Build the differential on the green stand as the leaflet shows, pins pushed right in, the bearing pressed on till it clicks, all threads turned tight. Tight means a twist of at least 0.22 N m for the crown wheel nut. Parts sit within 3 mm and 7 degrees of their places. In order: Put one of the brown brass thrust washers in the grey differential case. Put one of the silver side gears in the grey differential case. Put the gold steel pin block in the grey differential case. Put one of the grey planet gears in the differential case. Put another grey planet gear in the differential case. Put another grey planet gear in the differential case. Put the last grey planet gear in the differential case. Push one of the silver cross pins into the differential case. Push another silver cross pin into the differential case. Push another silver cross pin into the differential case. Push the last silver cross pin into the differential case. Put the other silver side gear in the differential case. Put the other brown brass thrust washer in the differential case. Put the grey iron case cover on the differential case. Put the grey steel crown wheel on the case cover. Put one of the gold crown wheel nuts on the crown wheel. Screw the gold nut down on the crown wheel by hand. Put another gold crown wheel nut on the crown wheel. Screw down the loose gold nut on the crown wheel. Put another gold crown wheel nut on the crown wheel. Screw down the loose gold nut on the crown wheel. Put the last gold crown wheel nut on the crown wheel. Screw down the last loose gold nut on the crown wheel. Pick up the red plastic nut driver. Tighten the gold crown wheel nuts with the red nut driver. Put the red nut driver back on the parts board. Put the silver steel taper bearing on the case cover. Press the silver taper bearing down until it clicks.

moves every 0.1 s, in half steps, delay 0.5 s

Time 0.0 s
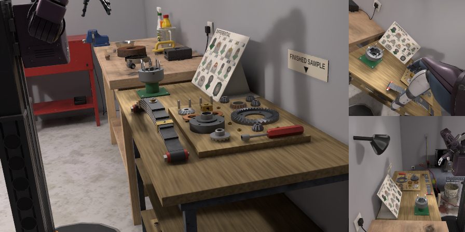C518 R420526682500600500598500521081t513490603i518589604m503590605r489590602l476588586e426460619

hold
Rm500499500
Ri498500500m500484499r500491501l500498501
Ri496500500m500463488r500464495l502480506
Ri496500500m501452468r502446473l505455497
Ri497500500m502463463r502455456l506447474
Rm502482471l504465460
Rm501495487
Rm500498494l500501485
Rm500500496r500500498l500501496
R498500501r500500496l500500498
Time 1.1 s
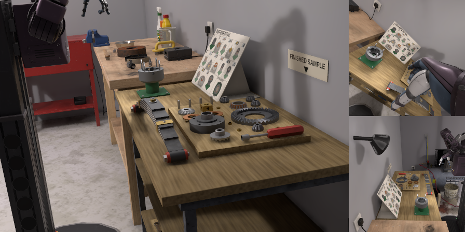C518 R420526682500600500598500521063t513490603i514589604m504541579r491537579l480545584e426460619

R496504500501502506500
R488508499505508515500r500500498e505502493
R482512500509514527500r500500499e506500486
R473512500512518539500e511500481
R464512499514524549500e517504476
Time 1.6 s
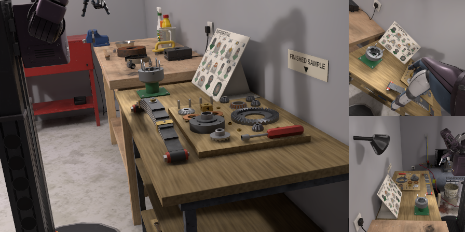C518 R420526682500600500598500521061t513489603i513589604m505536563r491533558l482533551e426460619

R457506503517532558500e520506473
R452496510522540569500e522508467
R450482520526550578500e524508462
R453466527528558586500e527512458
R465446537529568593500e528516456
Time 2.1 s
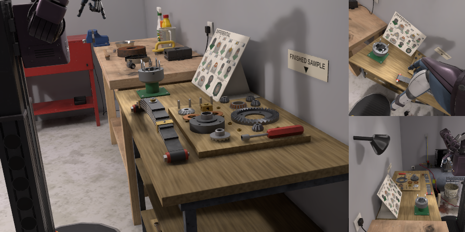C518 R415528682478597508597521511061t513489603i513589604m505537563r491533556l482533550e427460617

R483424548531578601500e529518450
R513408554530586608500e530522448
R550398554529594610500e529524446
R591398547527600616500e529528444
R631408532524606619500e528530442
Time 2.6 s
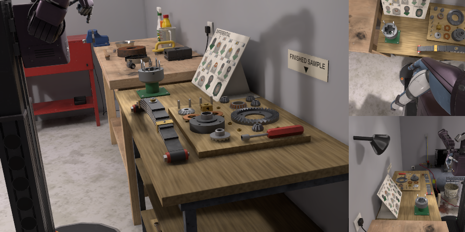C518 R400521688433553552554583485061t513489603i513589604m505537563r491533556l482533550e434463606

R667430511520608621500e525532441
R692458483517610623500
R702494454514610622500
R694520424513610620500e513536438
R671536398514606617500e504532438
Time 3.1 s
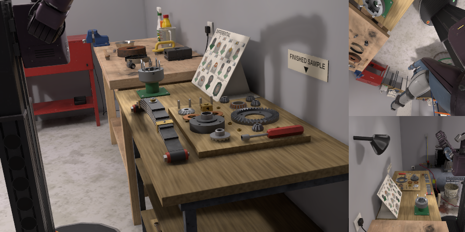C518 R414496701476489597460592501061t513489603i513589604m505537563r491533556l482533550e440467595

R638546381514600613500e494528436
R605556372517594609500e488526439
R570566373515586601500e486526443
R541570378513578596500e486526447
R516570390510570591500
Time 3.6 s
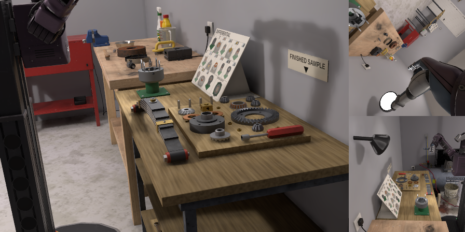C518 R471494686579517559440507579061t513489603i513589604m505537563r491533556l482533550e444477577

R494564405509560582500
R480554421506552573500
R471544436503542563500
R470534452503534552500
R474526464502526541500
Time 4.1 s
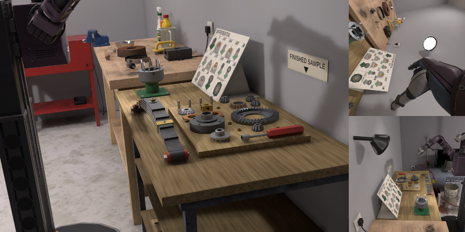C518 R488511655562577511514474596061t513489603i513589604m505537563r491533556l482533550e442483565

R479516475500518529500
R485510487500510518500
R494504496
R498500501499500503500
hold
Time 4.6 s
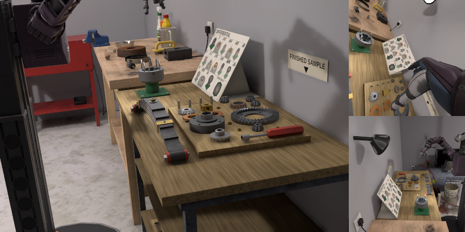C518 R480525636508600501563494578061t513489603i513589604m505537563r491533556l482533550e439490555

hold
hold
hold
hold
R498498505
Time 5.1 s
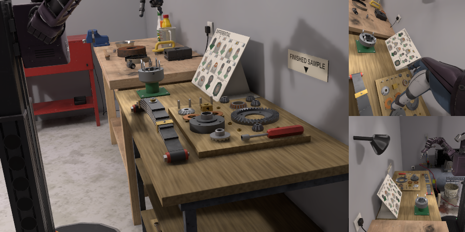C518 R478526634500600500566500575061t513489603i513589604m505537563r491533556l482533550e438490554

hold
R497500504
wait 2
R504516498t500507501i499493501
R510538493t500511498i499489497
R519566484t500511495i500487492
R525586479t500512489i500487487e507538483
R531600476t500511488i501490489e509542482
R530604475t501512491i501490494e510546484
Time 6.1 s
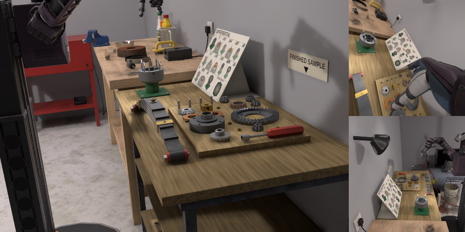C518 R478526634500600500566500575061t513489603i513589604m505537563r491533556l482533550e439491554

R530606475t501511495i501490498e511548486
R530606475t501510498i501495500e513552489
R530604475t500504500i500495500e514564489
R530604475t500501500i501496500
R532604474499502498500i500496500
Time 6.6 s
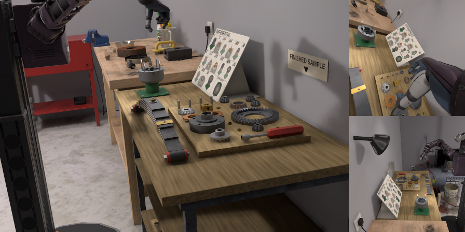C518 R484546629500600500566500575032t513508593i513568592m505537563r491533556l482533550e441501550

R532604474t500501500
R531604476t500504500e516558506
R531604476t500502499i500497499e514554506
R528598475t501508498i502492497m500500498r500501498l501500498e514544511
R527588478t500502499i500497499m500500499r500501500l501500500e518538514
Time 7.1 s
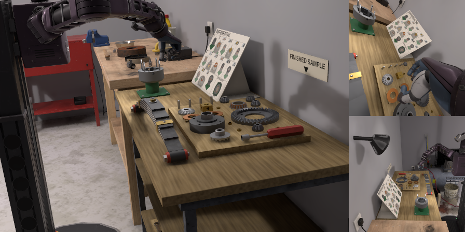C518 R493574622499600500566500575018t514518591i514559591m505537563r491533556l482533550e445515548

R521566483t500501501i499502501m500500501e513528514
R513544489t500498501i499505502m500500501r500500501l500500501e506526508
R505522496
hold
hold
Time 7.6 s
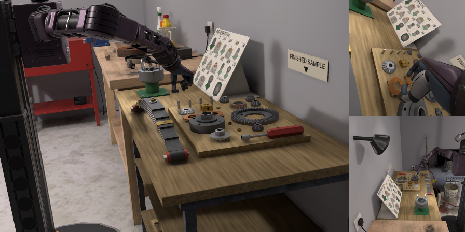C518 R501601615500600500566500575010t514523590i515553590m505537562r491534555l482533549e450527551

hold
hold
hold
hold
hold
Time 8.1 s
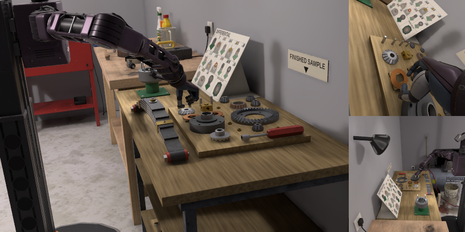C518 R503609613500600500567500575013t514522590i514557592m505537562r491534556l482533550e451531552

R499512503
R501528502
R501540502
R501542502
R499536503
R499528503
R498522501
R498520501
R498512501
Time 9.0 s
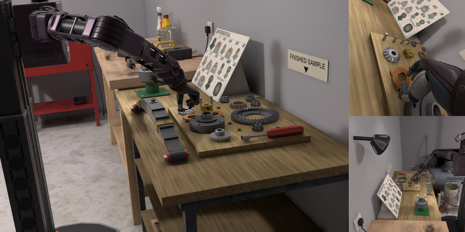C518 R504614613500600500567500575013t514522590i514557592m505537562r491534556l482533550e452533554

hold
hold
Rt500504501i500495500
hold
hold
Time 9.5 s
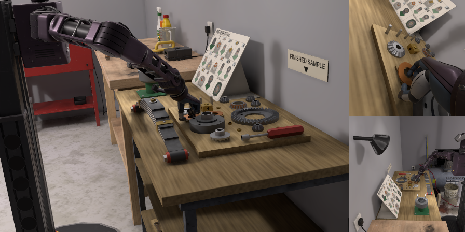C518 R504622613500600500567500575012t514522590i514557592m505537562r491534556l482533550e453538556

Ri501495500
Ri500499500
R499504503t501502501
Rt500499500i500498498
Rt501502499i501494497m500500498r500500498l500500498
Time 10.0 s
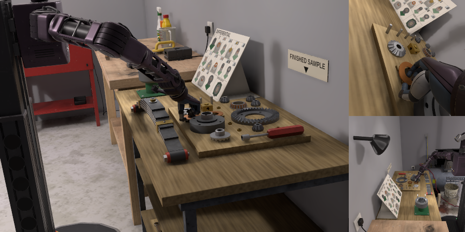C518 R504622613500600500567500575008t514525589i515553592m505537562r491534556l482533550e453538556

Rt501505498i502491496m500500497
Rt501506498r500500497l501500498
R498500501t501507499i501492497m500500497l501501498
R498488501m500500497r500500498
R497472504498498501500t501507498r500500498l500500498
R497460508t501506498i501494497m500500497r500500498l500500498
